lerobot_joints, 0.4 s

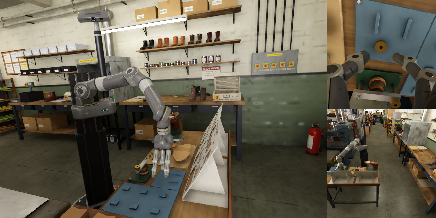R joints -49 75 -48 69 37 70 17, 683 269 877, 0 0 -100, 75 -66 0, 43, tips 0 -34 176, 30 125 157, 0 32 178, -30 125 157. Torso joints 875. Base. Camera 1471 -145 1367, -86 46 -21, 49 87 -7
{"j1.pos": -48.8, "j2.pos": 74.9, "j3.pos": -48.0, "j4.pos": 69.2, "j5.pos": 37.4, "j6.pos": 69.6, "j7.pos": 17.1, "grip.pos": 28, "thumb_x.pos": 0.0, "thumb_y.pos": -34.5, "thumb_z.pos": 175.9, "index_x.pos": 30.3, "index_y.pos": 125.2, "index_z.pos": 156.6, "middle_x.pos": 0.0, "middle_y.pos": 31.9, "middle_z.pos": 178.2, "ring_x.pos": -30.3, "ring_y.pos": 125.1, "ring_z.pos": 156.7, "t1.pos": 875.0, "forward.pos": 0.0, "left.pos": 0.0, "turn_left.pos": 0.0}

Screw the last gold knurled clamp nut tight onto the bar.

{"j1.pos": -48.8, "j2.pos": 75.0, "j3.pos": -47.7, "j4.pos": 68.8, "j5.pos": 37.1, "j6.pos": 69.4, "j7.pos": 16.1, "grip.pos": 28, "thumb_x.pos": 0.0, "thumb_y.pos": -34.6, "thumb_z.pos": 175.8, "index_x.pos": 30.3, "index_y.pos": 125.1, "index_z.pos": 156.7, "middle_x.pos": 0.0, "middle_y.pos": 32.0, "middle_z.pos": 178.2, "ring_x.pos": -30.3, "ring_y.pos": 125.4, "ring_z.pos": 156.4, "t1.pos": 875.0, "forward.pos": 0.0, "left.pos": 0.0, "turn_left.pos": 0.0}
